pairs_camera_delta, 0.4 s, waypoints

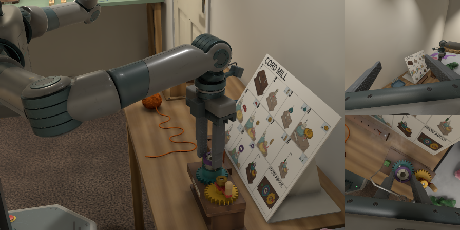R 88 99 1074, 3 89 46, 53 38 -76, 47. L -137 -498 1535, 81 31 -49, -57 28 -77, 128. Base. Camera 727, -2 -89 -46

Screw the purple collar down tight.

R: position x=+7 y=+3 z=-3 rotation rx=-1.3 ry=-50.7 rz=-25.9 grip=+13 | L: position x=+0 y=+0 z=+0 rotation rx=+0.1 ry=+0.0 rz=+0.0 | base forward=+0 left=+0 turn_left=+0.0
